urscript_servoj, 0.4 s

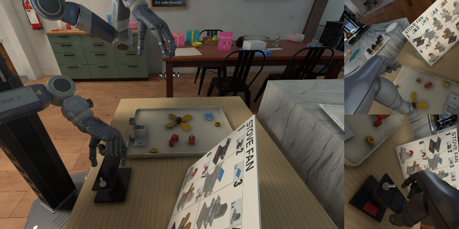R joints 17 51 -97 93 5 -83 47, 479 -21 98, 22 -42 -88, 88 47 0, 45, tips 15 6 124, 15 88 125, 6 44 74, -10 41 66, -21 39 60. L joints 62 63 -53 114 59 -93 24, 479 256 343, 6 -9 -99, -99 13 -8, 96, tips 15 12 123, 21 -106 124, 4 -106 125, -13 -107 122, -28 -104 102. Torso joints 663. Base. Camera 801 -249 497, -37 74 -56, 90 45 -1
servoj([0.3039, 0.8849, -1.6992, 1.6249, 0.0808, -1.4464, 0.8159]) # right
rq_move(136) # right
set_thumb([0.015, 0.006, 0.124]) # right
set_index([0.015, 0.088, 0.125]) # right
set_middle([0.006, 0.044, 0.074]) # right
set_ring([-0.010, 0.041, 0.066]) # right
set_little([-0.021, 0.039, 0.060]) # right
servoj([1.0851, 1.0916, -0.9301, 1.9889, 1.0258, -1.6181, 0.4147]) # left
rq_move(0) # left
set_thumb([0.015, 0.012, 0.123]) # left
set_index([0.021, -0.106, 0.124]) # left
set_middle([0.004, -0.106, 0.125]) # left
set_ring([-0.013, -0.107, 0.122]) # left
set_little([-0.028, -0.104, 0.102]) # left
set_torso([0.663])
set_base([0.000, 0.000, 0.0000])

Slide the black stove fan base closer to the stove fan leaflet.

servoj([0.3260, 0.8703, -1.7195, 1.6050, 0.0627, -1.4106, 0.8192]) # right
rq_move(164) # right
set_thumb([0.015, 0.012, 0.124]) # right
set_index([0.015, 0.079, 0.125]) # right
